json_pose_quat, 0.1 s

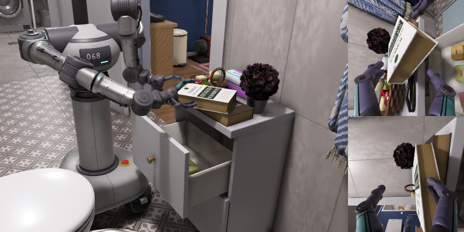R 416 205 367, 10 99 4, 3 3 -100, 65, tips 0 -39 96, 8 38 97, -8 38 97. L 301 223 330, 65 69 -32, 3 -44 -90, 68, tips 0 40 96, 8 -39 97, -8 -40 97. Camera 1201 -355 750, -76 48 -44, 52 85 1
{"right": {"position": [0.416, 0.205, 0.367], "rotation": [0.719, -0.694, 0.026, -0.042], "gripper": 0.065, "thumb": [0.000, -0.039, 0.096], "index": [0.008, 0.038, 0.097], "middle": [-0.008, 0.038, 0.097]}, "left": {"position": [0.301, 0.223, 0.330], "rotation": [0.501, -0.794, 0.171, -0.300], "gripper": 0.068, "thumb": [0.000, 0.040, 0.096], "index": [0.008, -0.039, 0.097], "middle": [-0.008, -0.040, 0.097]}}

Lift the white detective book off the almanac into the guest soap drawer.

{"right": {"position": [0.398, 0.198, 0.355], "rotation": [0.716, -0.698, 0.013, -0.024], "gripper": 0.066}, "left": {"position": [0.299, 0.226, 0.327], "rotation": [0.545, -0.752, 0.215, -0.303], "gripper": 0.042, "thumb": [0.000, 0.030, 0.096], "index": [0.008, -0.031, 0.098], "middle": [-0.008, -0.032, 0.098]}}
